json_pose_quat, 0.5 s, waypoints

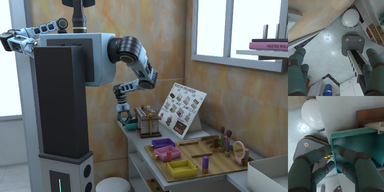R 460 -24 51, 4 -13 -99, 45 -88 14, 0, tips 18 -14 130, 19 1 128, -19 6 128, -19 -9 128. L 353 336 451, 0 0 -100, 0 -100 0, 112, tips 19 66 131, 19 -66 131, -19 -66 131, -19 66 131. Base. Camera -952 -696 568, 91 35 -21, 36 -93 -1
{"right": {"position": [0.460, -0.024, 0.051], "rotation": [0.070, 0.970, 0.235, 0.006], "gripper": 0.000, "thumb": [0.018, -0.014, 0.130], "index": [0.019, 0.001, 0.128], "middle": [-0.019, 0.006, 0.128], "ring": [-0.019, -0.009, 0.128]}, "left": {"position": [0.353, 0.336, 0.451], "rotation": [0.000, 1.000, 0.000, -0.001], "gripper": 0.112, "thumb": [0.019, 0.066, 0.131], "index": [0.019, -0.066, 0.131], "middle": [-0.019, -0.066, 0.131], "ring": [-0.019, 0.066, 0.131]}, "base": [0.000, 0.000, 0.000]}

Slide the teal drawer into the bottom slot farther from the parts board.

{"right": {"position": [0.466, -0.031, 0.056], "rotation": [0.071, 0.971, 0.226, 0.005], "thumb": [0.018, -0.008, 0.128], "index": [0.018, -0.008, 0.123], "middle": [-0.019, -0.002, 0.124], "ring": [-0.019, 0.002, 0.124]}, "left": {"position": [0.353, 0.336, 0.450], "rotation": [0.000, 1.000, 0.000, 0.000]}, "base": [0.000, 0.000, -0.001]}
